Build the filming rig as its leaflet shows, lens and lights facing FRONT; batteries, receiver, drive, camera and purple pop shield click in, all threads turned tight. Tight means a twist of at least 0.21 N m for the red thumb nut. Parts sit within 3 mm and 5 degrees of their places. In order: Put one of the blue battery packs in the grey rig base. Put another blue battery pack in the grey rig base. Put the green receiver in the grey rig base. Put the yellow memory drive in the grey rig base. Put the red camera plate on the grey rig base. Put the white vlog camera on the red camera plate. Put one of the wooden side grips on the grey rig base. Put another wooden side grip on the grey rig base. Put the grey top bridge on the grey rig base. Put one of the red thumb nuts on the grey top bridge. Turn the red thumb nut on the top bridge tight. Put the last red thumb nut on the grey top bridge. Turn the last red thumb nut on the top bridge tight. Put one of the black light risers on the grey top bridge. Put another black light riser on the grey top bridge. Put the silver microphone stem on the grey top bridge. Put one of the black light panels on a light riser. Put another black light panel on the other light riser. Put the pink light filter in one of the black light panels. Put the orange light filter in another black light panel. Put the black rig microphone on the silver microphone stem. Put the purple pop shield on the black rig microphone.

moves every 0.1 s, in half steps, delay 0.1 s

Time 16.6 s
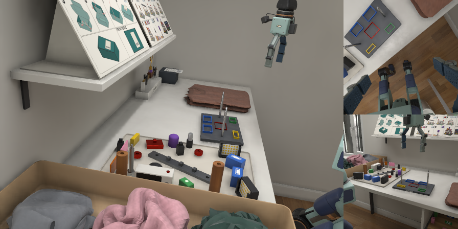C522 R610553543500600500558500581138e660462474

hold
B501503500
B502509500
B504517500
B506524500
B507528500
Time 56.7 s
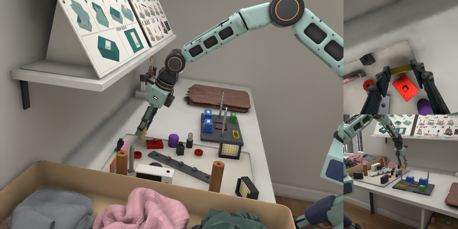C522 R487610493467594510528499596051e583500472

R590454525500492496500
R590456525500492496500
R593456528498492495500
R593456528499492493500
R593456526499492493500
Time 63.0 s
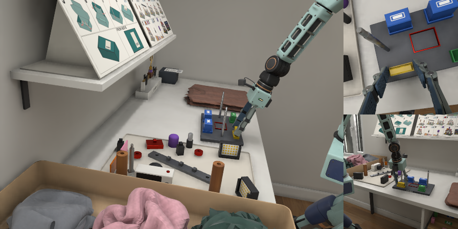C522 R579614518465594504511500599061e642473493

R478456495501498498500
R457468489499496497500
R430482480498492495500
R408490475499490493500
R401492471500490491500
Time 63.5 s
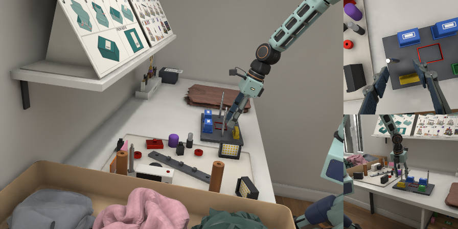C522 R567605515469595502507501600061e636469483

R402492469501490492500
R401494467501490494500
R402494465501490494500
R403496463501490494500
R403500461501490494500
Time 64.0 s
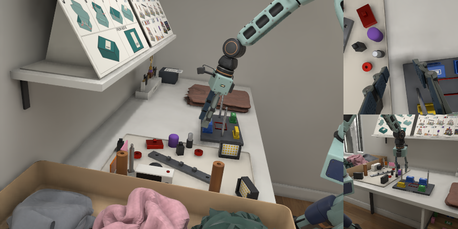C522 R539603506476597499497500600061e617474480

R403504463501492494500
R403508463501492494500
R403514461501490494500
R407518463502490496500
R409520464502490496500
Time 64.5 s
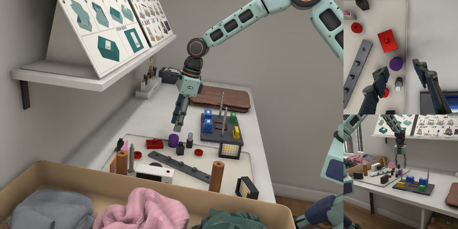C522 R513605495484599498489500599061e597486477

R418524468502492496500
R442528478501494498500
R468522488
R486510496
hold
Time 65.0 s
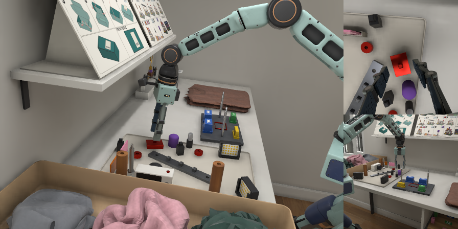C522 R496611489487599498483500599061e582501474

R499498502500500500500
hold
hold
R503508499
R503516499
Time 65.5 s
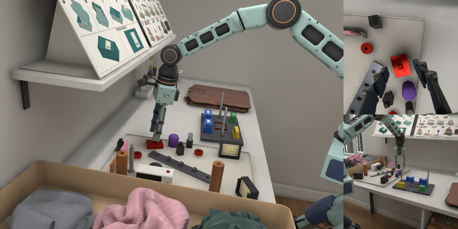C522 R496611489487599498483500599061e582502474

R503524499502498501500
R500528500
R500528500500500500500
R500526500
R500514500
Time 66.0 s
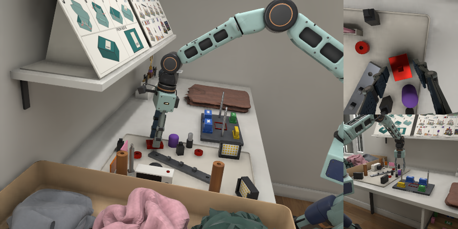C522 R497618489487599498482499598061e580504475

hold
hold
hold
R500500500500500500471
hold
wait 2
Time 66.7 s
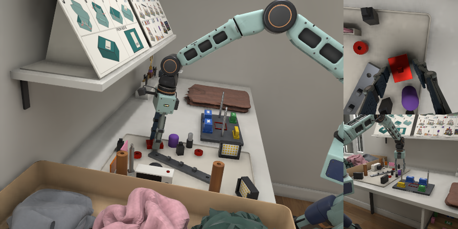C522 R497619489487599498482499598050e580505475

hold
hold
hold
hold
R500486500
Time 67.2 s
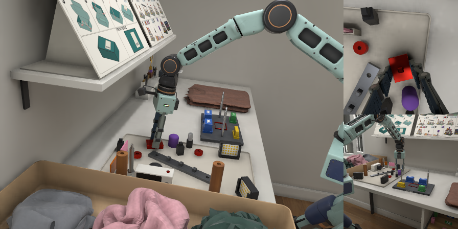C522 R497619489487599498482499598043e580505475

R502462501500498500500
R512438508500492500500
R527424519500484500500
R544432533500474500500
R567454547498462499500
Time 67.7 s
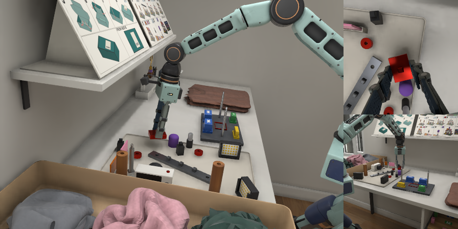C522 R499607491487599498476499597043e585498476

R581474558498456499500
R586488562498456499500
R588494563500456500500
R590498564500456500500
R592500565501454498500
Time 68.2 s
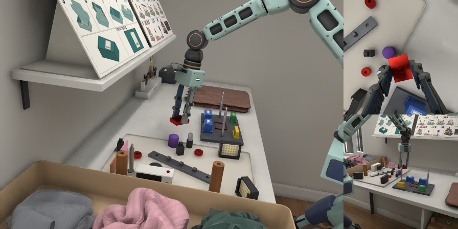C522 R523600508489599492437499578043e605487490

R591502562499454497500
R588500563498456499500
R590500564500456500500
R588504563500454500500
R585508564501454498500
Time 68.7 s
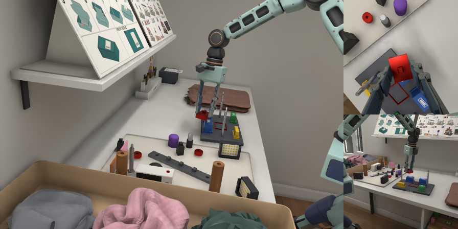C522 R546600524493599488412500548043e618485498

R577520558501456498500
R563536550501462498500
R542546534500474500500
R522552519502486501500
R508538506
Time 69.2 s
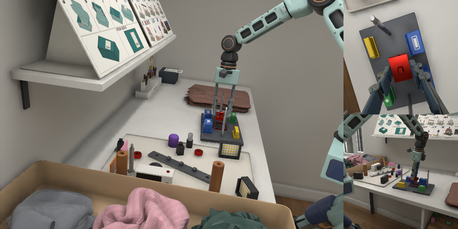C522 R565608538499599486401500513043e626489508

R500516500
R500502500
hold
hold
R500500500
R501504498
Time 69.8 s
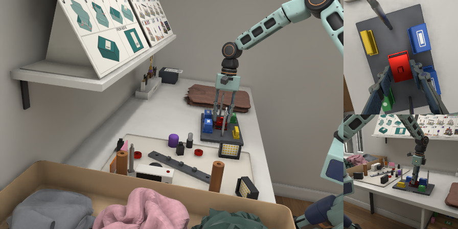C522 R566613539499599487401500511043e626491510

R501508498
R500510500
R500508500
R500508500
R500508500
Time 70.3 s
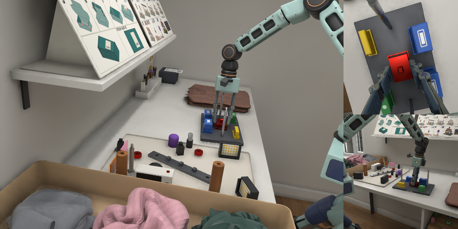C522 R566615539499599487401500512043e625492510

R500508500
R500506500
hold
R500500500
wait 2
R500500500500498500540
R500500500500498500540
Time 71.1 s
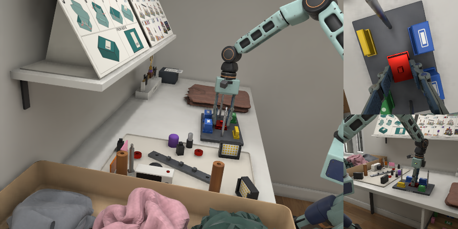C522 R566617539499599487401500511043e625493511

R500500500500500500540
R500500500500500500540
R500500500500500500540
R500500500500500500540
hold
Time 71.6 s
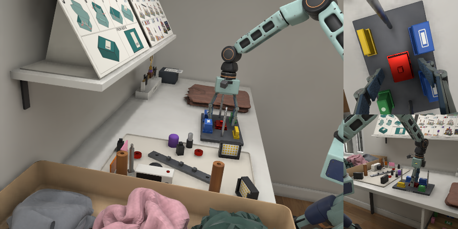C522 R566617539499599487401500511091e625493511

hold
hold
hold
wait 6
R499486497
R498464495
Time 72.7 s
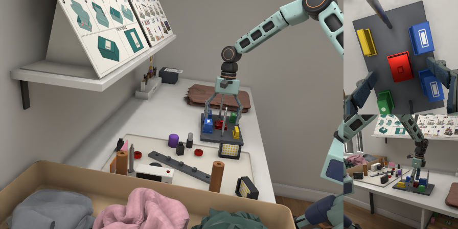C522 R566617539499599487401500511117e625493511

R492448479501502498500
R481448454501504498500
R470456430500504500500
R462470413500504500500
R456482406
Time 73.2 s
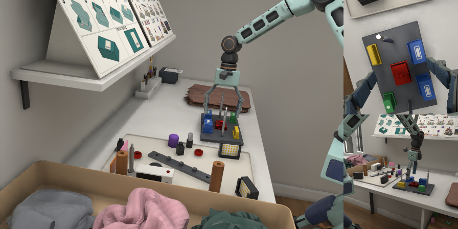C522 R561604527498599488401500514117e624483500

R451488404500502500500
R451490404
R451488404
R448488407
R445490408500500500500
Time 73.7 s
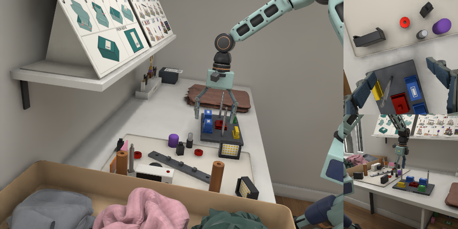C522 R549601503498599488401500515117e618480492

R443490407
R444490409
R444490409500498500500
R442488409
R440488408
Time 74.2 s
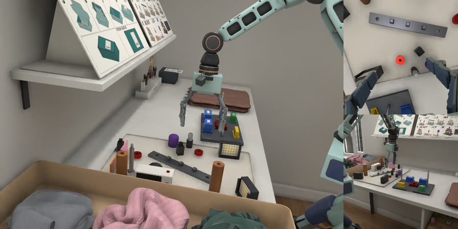C522 R532598475499599489401501514117e606481480

R441490410
R441490412500498500500
R440490410
R436490412
R435492414501502503500
